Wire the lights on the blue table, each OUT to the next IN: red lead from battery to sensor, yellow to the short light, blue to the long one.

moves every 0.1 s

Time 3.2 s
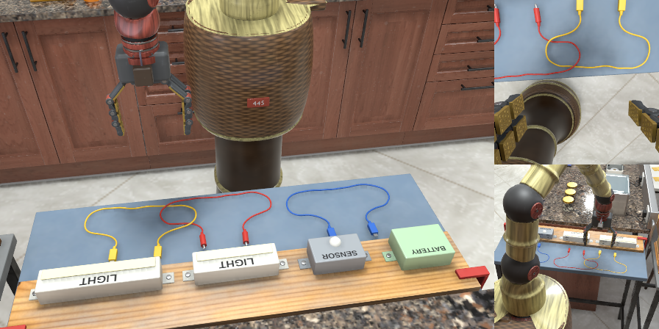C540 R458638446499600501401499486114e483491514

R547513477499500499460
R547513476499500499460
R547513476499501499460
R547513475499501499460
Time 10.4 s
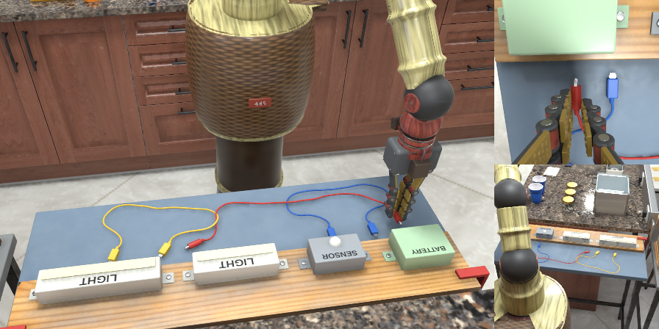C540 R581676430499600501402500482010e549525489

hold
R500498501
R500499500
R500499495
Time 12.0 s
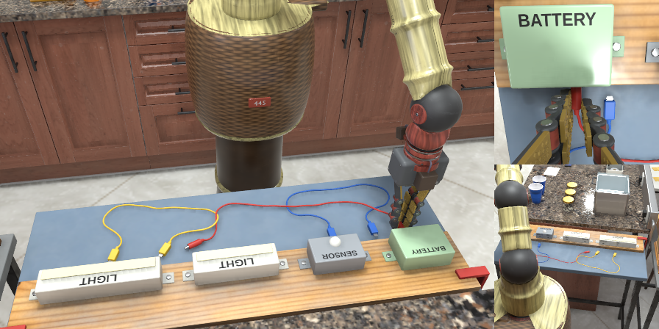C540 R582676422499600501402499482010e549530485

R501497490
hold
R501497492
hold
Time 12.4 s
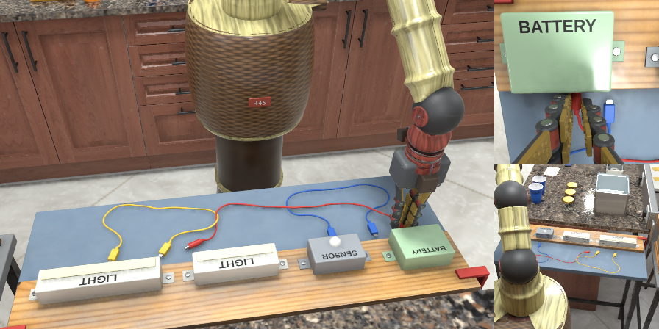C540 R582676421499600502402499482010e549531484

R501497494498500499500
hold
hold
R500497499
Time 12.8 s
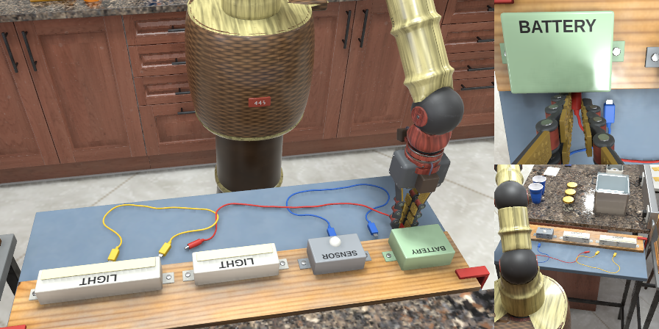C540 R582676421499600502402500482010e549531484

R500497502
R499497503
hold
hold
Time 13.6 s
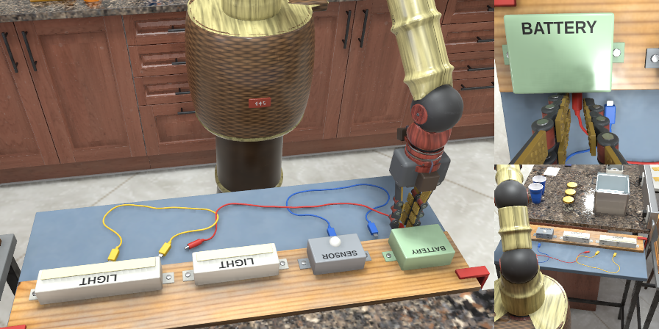C540 R583676421500600500402500482020e549529485

hold
hold
hold
R498496502
R498488505
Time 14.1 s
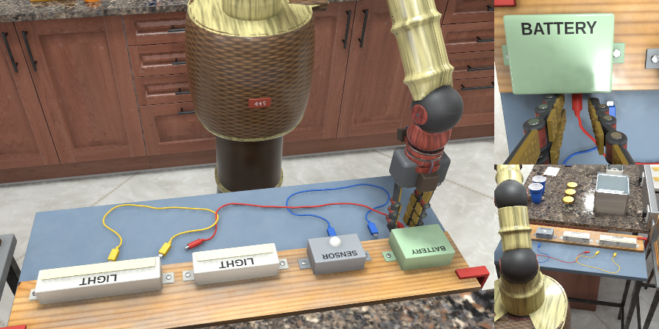C540 R583676421500600500402500482028e548529485

R494478508
R480474507500505500500
R462477505501511500500
R449486500501516500500
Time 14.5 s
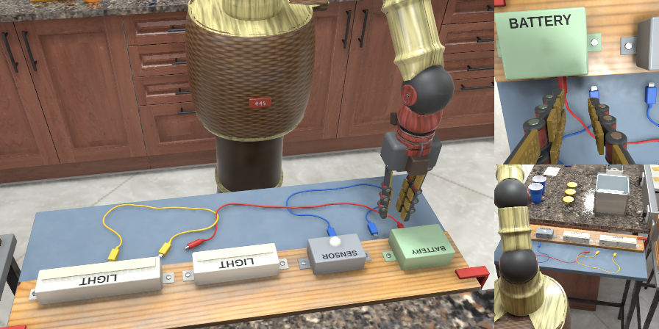C540 R575667423500600500401500489028e543521488

R444494496500518500500
R443498494500519500500
R444498495500519500500
R444498495500518501500
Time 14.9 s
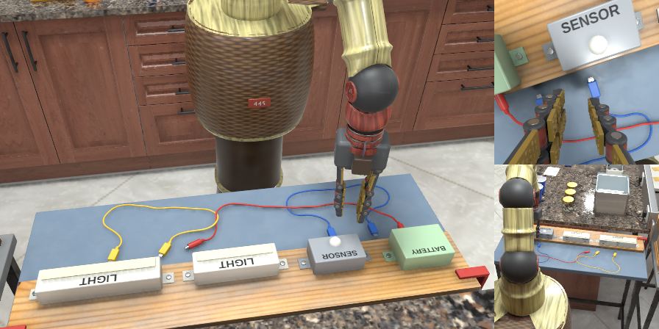C540 R555666421501600500401501512028e530517487

R443499496501518501500
R443499495500518501500
R443500496500519501500
R443502498500519501500
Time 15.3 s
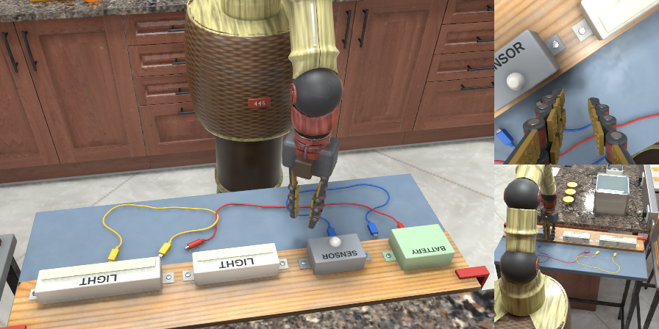C540 R529667418500600500409500541028e518516485

R444503498500519501500
R444504499500518501500
R443504498500518501500
R443504498500518500500
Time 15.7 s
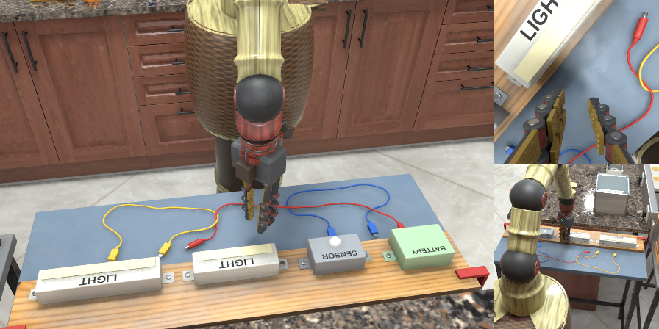C540 R505669417500600500423500564028e505517483

R445504498499518500500
R450504499499517501500
R457503500500514501500
R469501500500510501500
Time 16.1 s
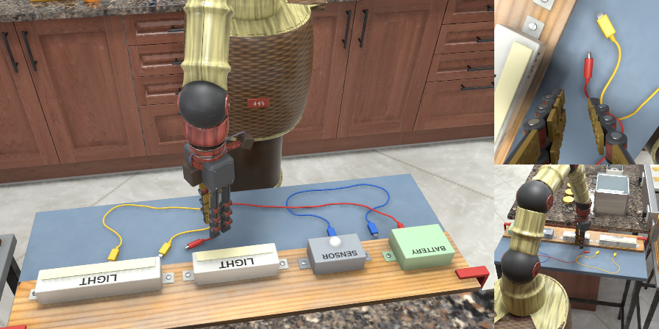C540 R484671416501600500440500580028e493519482

R480500500500507501500
R491499500
hold
hold
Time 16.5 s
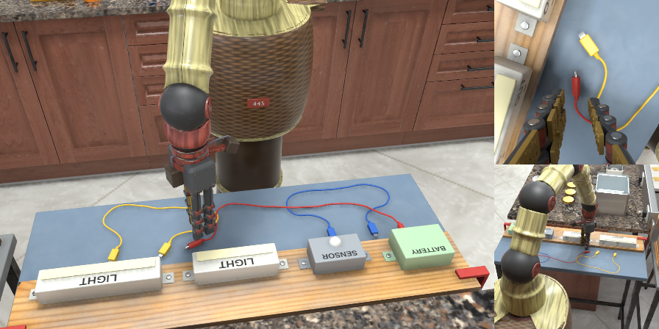C540 R479672415500600500445500584028e490520481

hold
hold
hold
R501498502
R502498502
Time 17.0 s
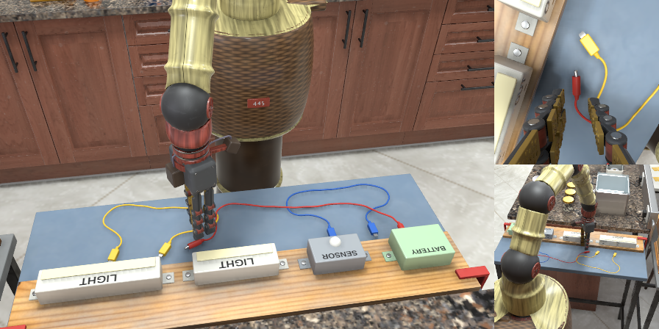C540 R479671416500600500445500584028e490520481

hold
hold
hold
R499506500
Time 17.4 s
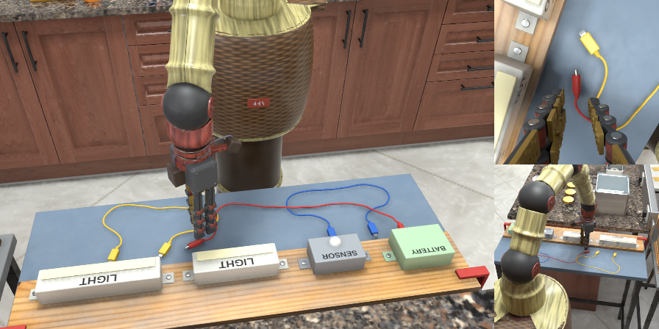C540 R479672416500600500445500584028e490520482

R499514500
R499521500
R500521500
R500518501
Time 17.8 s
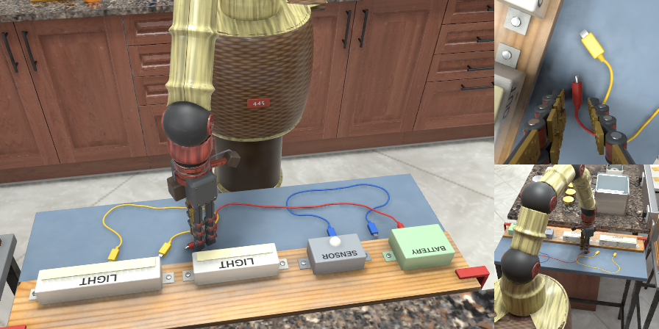C540 R479681415500600501445499584028e490526478

R500512501
R500505501
hold
hold
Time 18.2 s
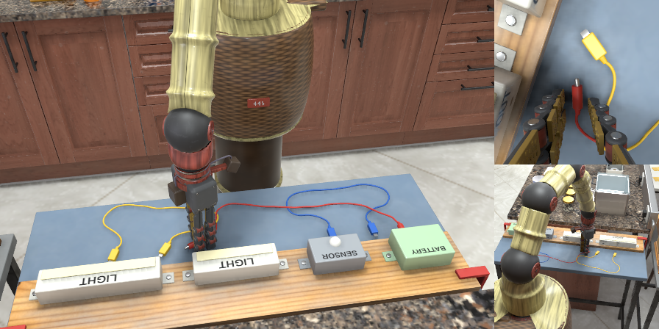C540 R479683415500600500445500584028e489528477

R501499502500500500490
R501499502500500500490
R501499502500500500490
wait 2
R501499501500500500474
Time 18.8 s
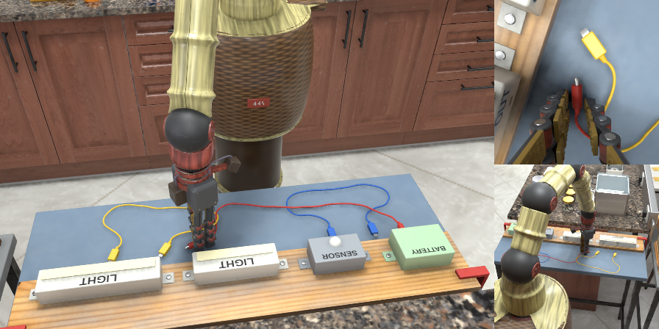C540 R479683415500600500445500584019e489528477

hold
R500498500
hold
hold
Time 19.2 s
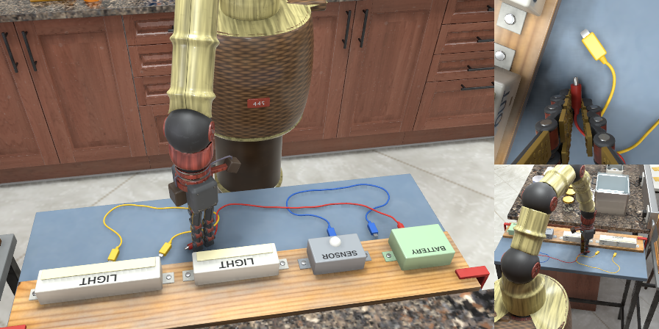C540 R479683415500600500445500584011e489529477

hold
hold
hold
hold
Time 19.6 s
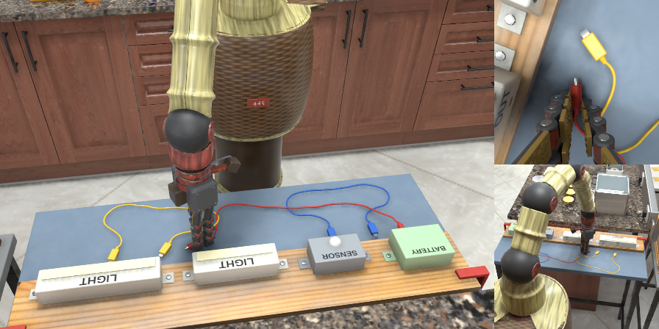C540 R479683415500600500445500584010e489529477

R501487502
R502477503500499500500
R509471505500493500500
R517476508500486500500
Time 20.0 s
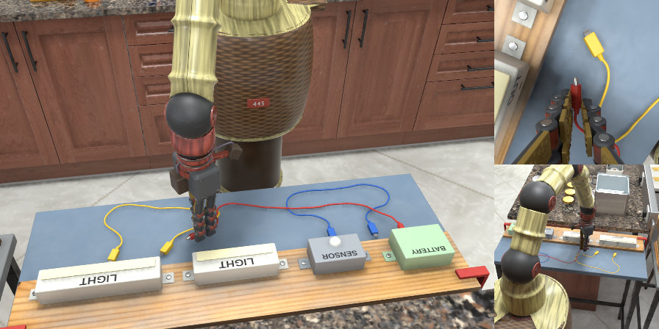C540 R481675417500600500440500580010e491523480

R525483507500482500500
R531491507501480500500
R533495506501480500500
R533497507500481500500
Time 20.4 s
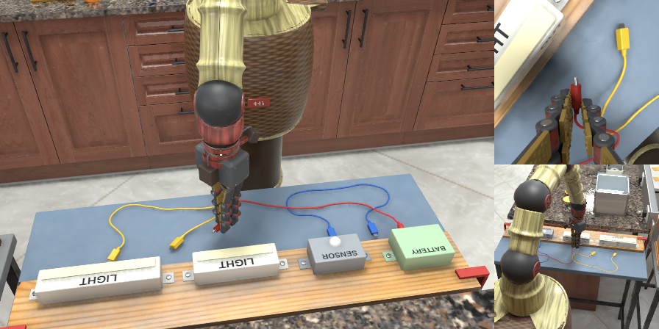C540 R492672419499600500422499563010e498518482

R533496508500481499500
R533497509500481499500
R532498508500481499500
R532500508500481500500
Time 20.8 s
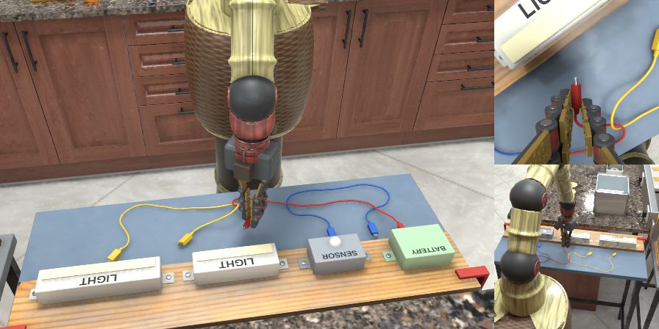C540 R507671422500600500407500536010e505517484

R532501506500481500500
R532503507500480500500
R532503507500480499500
R531503507500481499500
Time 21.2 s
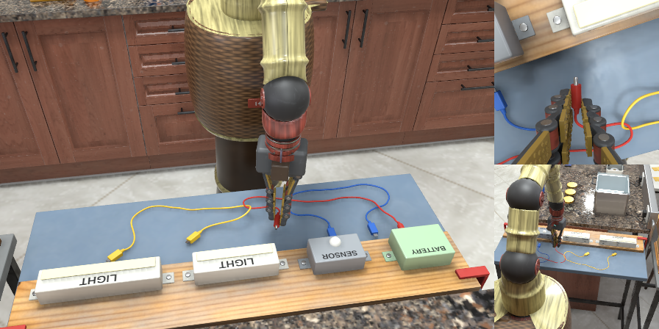C540 R519673424499600500401499512010e513517485

R531504506500481499500
R531505505500482499500
R529505499500485499500
R525504492500490500500
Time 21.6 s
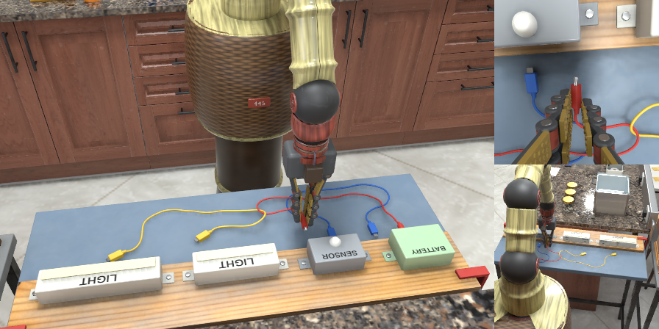C540 R533676425499600500401499485010e521519484

R516502487500495500500
R507500486
R501498491
hold
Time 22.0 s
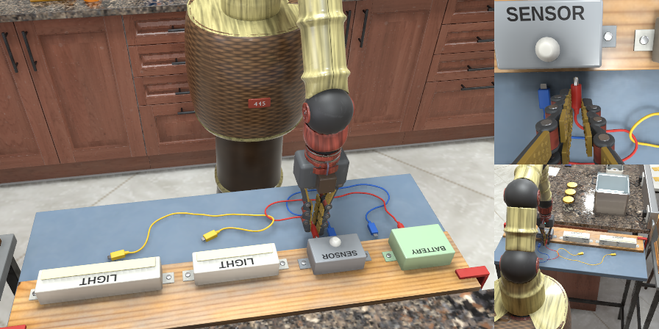C540 R537676420499600500402499482010e524522482

hold
hold
hold
hold
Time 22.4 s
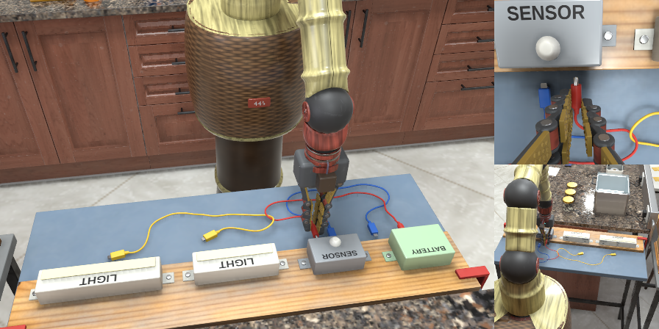C540 R537676420499600500402499482010e524522482

R498499500
R497499501
R497499501
hold
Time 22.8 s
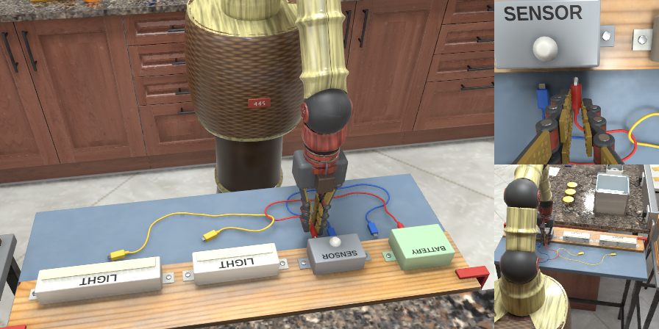C540 R536677420499600500402499482010e523522482

hold
R499498501
R500498499
R501498495500499499500
R501498493
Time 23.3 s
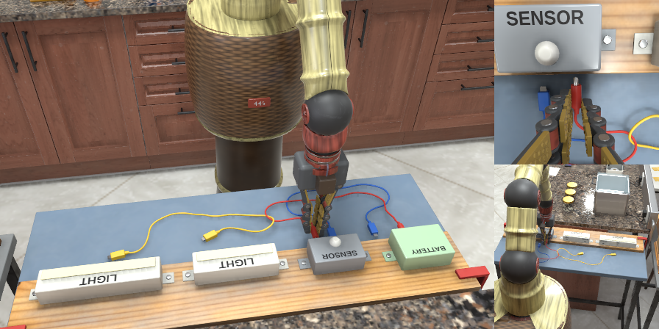C540 R537676419500600500402500482010e523523481

R500498493
R500498494
R500498496
R500498497
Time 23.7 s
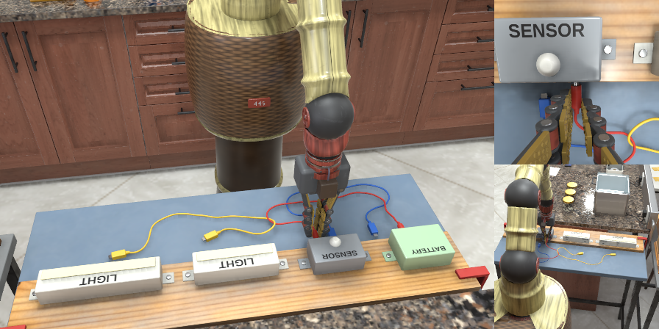C540 R537676416500600500402500481010e523524480

R500498495
R500498493
R500498492
R501498491
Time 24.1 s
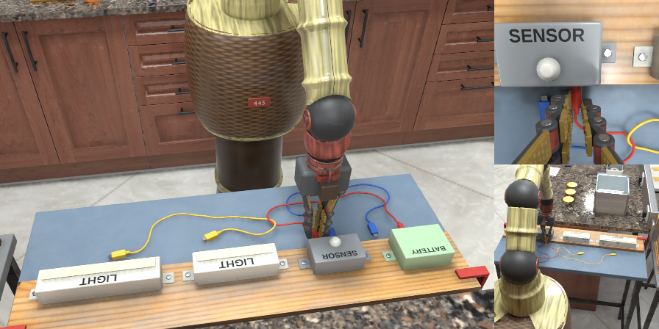C540 R537676416500600501402500481010e523525479

R501498489
R501498489
hold
hold
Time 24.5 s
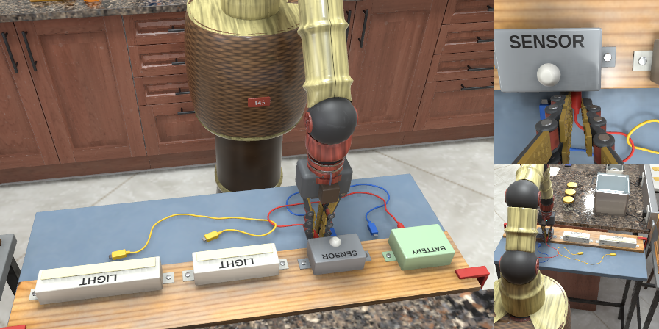C540 R538676414500600502402500481010e524526479

R499498498
R499497502
hold
R499497502
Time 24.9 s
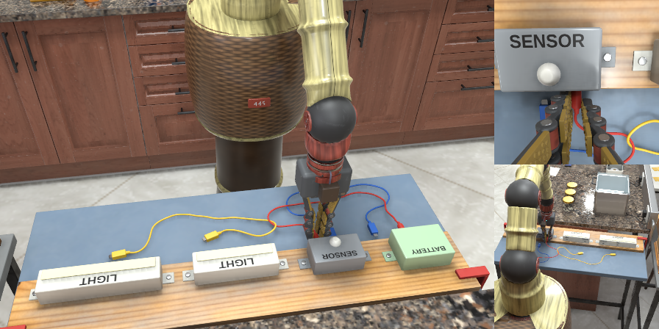C540 R538676414500600501402500481010e524525479

hold
hold
R499497500499500500512
R499497499499500500517
hold
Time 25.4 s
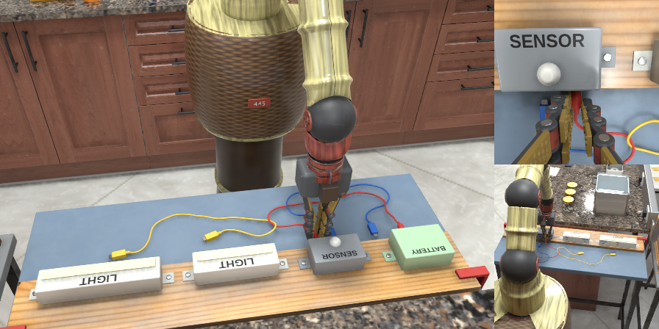C540 R538676414500600500402500481010e524525480

hold
hold
hold
hold
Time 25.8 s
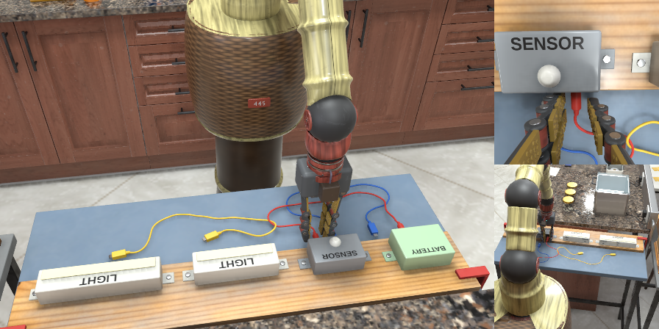C540 R538676414500600500402500481028e524525480

R499497502
R500488505
R503480510
R513483519
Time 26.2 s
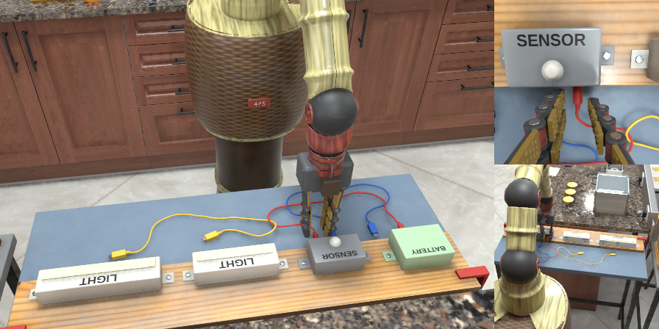C540 R538672415500600499402500481028e524521482

R522493526501501500500
R523501523
R516502514
R507501507
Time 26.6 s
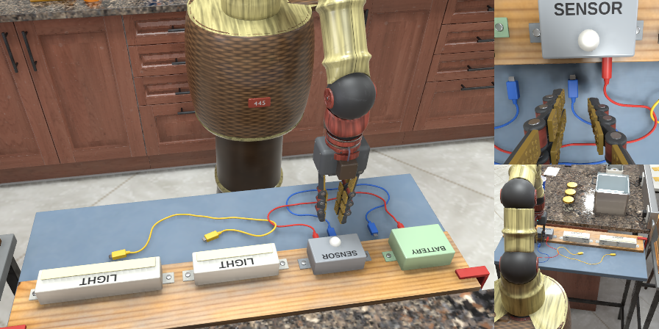C540 R547672424500600500402500482028e529519486

R501499503
hold
hold
hold
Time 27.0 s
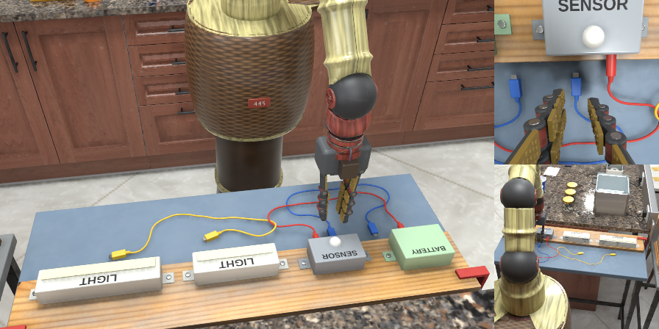C540 R547672424500600500402500482028e529518486

hold
hold
R499498501
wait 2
R499505501
